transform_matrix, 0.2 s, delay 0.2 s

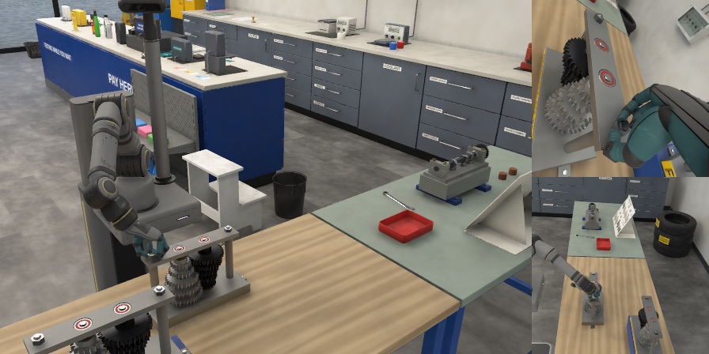R 499 -134 1003, 0 0 -100, 67 75 0, 7, tips 14 24 90, 15 51 92, 6 36 58. Base. Camera 1565 -546 1733, -74 53 -41, 59 81 0
matrix: -0.747 0.665 0.001 0.499 0.665 0.747 0.002 -0.134 0.000 0.002 -1.000 1.003; gripper: 0.007; thumb: 0.014 0.024 0.090; index: 0.015 0.051 0.092; middle: 0.006 0.036 0.058
base: 0.000 0.000 0.000

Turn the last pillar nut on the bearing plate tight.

matrix: 0.046 0.999 -0.001 0.498 0.999 -0.046 0.002 -0.134 0.002 -0.001 -1.000 1.002; gripper: 0.000; thumb: 0.015 0.029 0.088; index: 0.016 0.044 0.089; middle: 0.006 0.036 0.055
